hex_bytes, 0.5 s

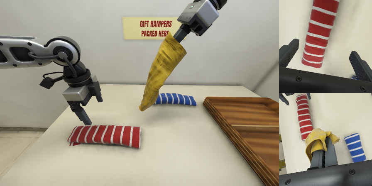R 93 61 330, -56 82 11, 7 -9 99, 2. L -172 258 253, 4 100 3, 2 -3 100, 103. Base. Head 0 36. Camera 423, 0 58 81, 100 0 0

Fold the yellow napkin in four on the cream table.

8CD7B169E7835BB7DCFFF6E56FEB7A853872813092800800800800800
